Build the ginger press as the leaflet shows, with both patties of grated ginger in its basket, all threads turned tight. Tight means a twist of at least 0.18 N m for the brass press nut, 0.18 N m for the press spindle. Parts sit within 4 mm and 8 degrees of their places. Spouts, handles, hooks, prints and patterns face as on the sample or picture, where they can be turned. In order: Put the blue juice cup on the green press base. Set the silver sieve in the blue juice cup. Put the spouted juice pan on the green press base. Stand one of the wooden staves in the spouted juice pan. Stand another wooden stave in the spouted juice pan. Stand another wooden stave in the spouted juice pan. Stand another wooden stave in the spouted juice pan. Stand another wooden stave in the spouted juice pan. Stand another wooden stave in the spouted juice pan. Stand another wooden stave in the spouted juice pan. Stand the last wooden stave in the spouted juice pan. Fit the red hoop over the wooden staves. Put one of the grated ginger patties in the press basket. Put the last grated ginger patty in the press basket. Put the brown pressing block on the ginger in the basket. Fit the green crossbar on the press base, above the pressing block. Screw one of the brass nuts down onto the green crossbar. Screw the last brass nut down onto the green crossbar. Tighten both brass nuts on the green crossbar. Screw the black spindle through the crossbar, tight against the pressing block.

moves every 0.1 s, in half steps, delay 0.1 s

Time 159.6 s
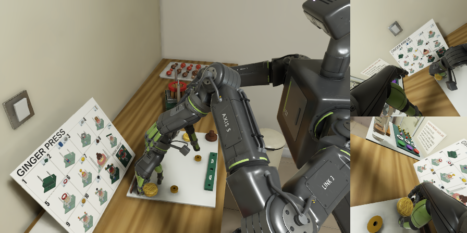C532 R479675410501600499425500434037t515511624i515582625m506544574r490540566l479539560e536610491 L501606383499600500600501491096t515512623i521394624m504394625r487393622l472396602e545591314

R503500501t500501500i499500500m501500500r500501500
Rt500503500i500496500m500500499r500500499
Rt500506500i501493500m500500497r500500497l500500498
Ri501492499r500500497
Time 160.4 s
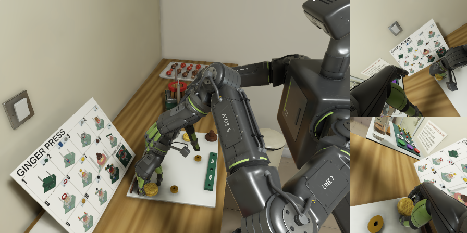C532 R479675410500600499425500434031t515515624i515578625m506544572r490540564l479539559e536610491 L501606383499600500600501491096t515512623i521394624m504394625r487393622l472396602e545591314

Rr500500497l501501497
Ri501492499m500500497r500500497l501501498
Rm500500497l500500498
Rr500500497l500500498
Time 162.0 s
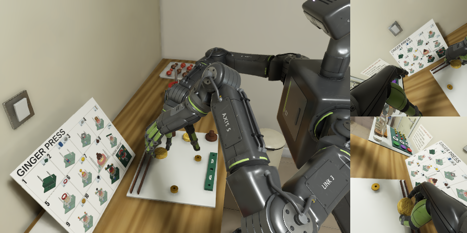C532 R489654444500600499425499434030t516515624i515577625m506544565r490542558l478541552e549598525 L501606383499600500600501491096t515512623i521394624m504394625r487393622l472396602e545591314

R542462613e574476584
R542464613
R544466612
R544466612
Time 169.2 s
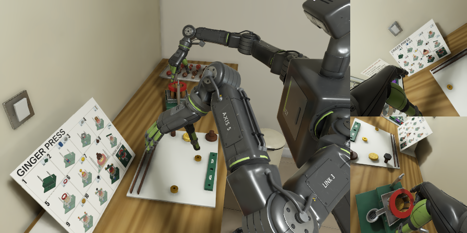C532 R506638567512598513427518435069t515489623i515604624m506543574r490540566l478539559e585592552 L501606383499600500600501491096t515512623i521394624m504394625r487393622l472396602e545591314

R517498512513500482500
R516498510513500482500
R514496511514500484500
R514498511514500484500e487484491
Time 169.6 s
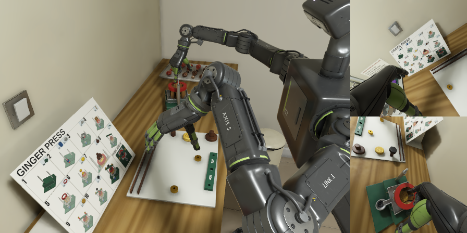C532 R510638570525594523430534437069t515489623i515603624m506543574r490540566l478539559e582590551 L501606383499600500600501491096t515512623i521394624m504394625r487393622l472396602e545591314

R516500510512500485500e487486493
R512510505508500489500
R506524499
R504534498
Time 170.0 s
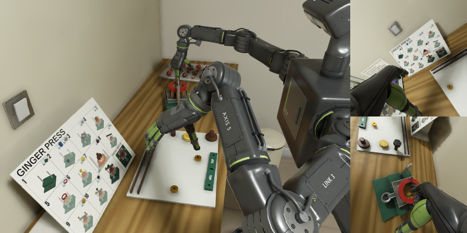C532 R512641572533590528433543440069t515489623i515603624m506543574r490540566l478539559e580589550 L501606383499600500600501491096t515512623i521394624m504394625r487393622l472396602e545591314

R504534498
R501528497
R501518497
R503506496
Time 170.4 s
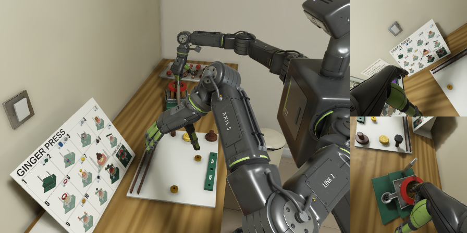C532 R512647572533590528433543440069t515489623i515603624m506543574r490540566l478539559e580592550 L501606383499600500600501491096t515512623i521394624m504394625r487393622l472396602e545591314

R503500496
hold
hold
R501504497
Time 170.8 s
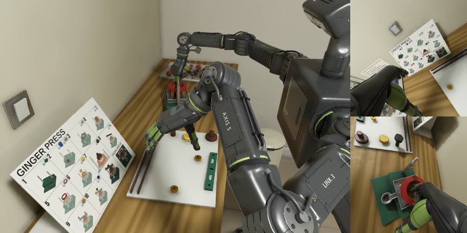C532 R512648572532590528433543440069t515489623i515603624m506543574r490540566l478539559e580592550 L501606383499600500600501491096t515512623i521394624m504394625r487393622l472396602e545591314

R499510498503500501500
R499508498
R501504497
hold
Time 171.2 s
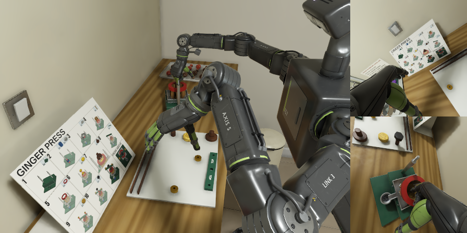C532 R511650572532590529433543440069t515489623i515603625m506543574r490540566l478539559e580592550 L501606383499600500600501491096t515512623i521394624m504394625r487393622l472396602e545591314

R501502497
R500500496
R497500495i501502499
R497500495i501503499
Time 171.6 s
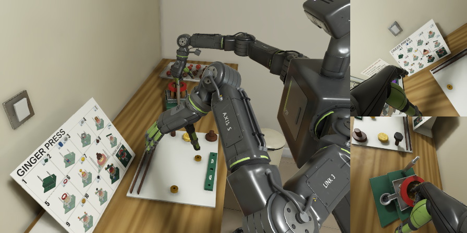C532 R511650571532590529432543440068t515489623i515601625m506543574r490540566l478539559e580593550 L501606383499600500600501491096t515512623i521394624m504394625r487393622l472396602e545591314

R499500494i501504499
hold
Ri501506498
R502494499i500505498
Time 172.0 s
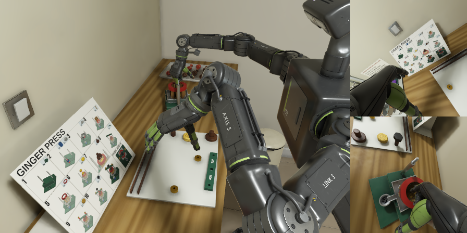C532 R510650571532590529432543440068t515489623i515602625m506543574r490540566l478539559e580593550 L501606383499600500600501491096t515512623i521394624m504394625r487393622l472396602e545591314

R502490499i500505498
R502484499
R504478498i500499500
R503466496i500497501
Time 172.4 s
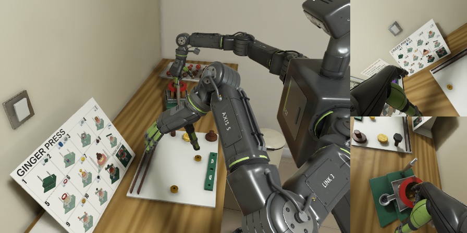C532 R510647571532590529433543440071t515490623i515607623m506543574r490540566l478539559e580592550 L501606383499600500600501491096t515512623i521394624m504394625r487393622l472396602e545591314

R503456496
R501450497
R501452497
R501464497
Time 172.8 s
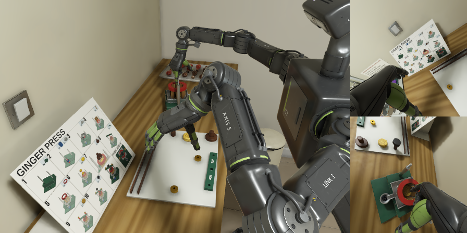C532 R510638571532590529433543440069t515490623i516604624m506543574r490540566l478539559e579589550 L501606383499600500600501491096t515512623i521394624m504394625r487393622l472396602e545591314

R504476498
hold
R501494497
hold
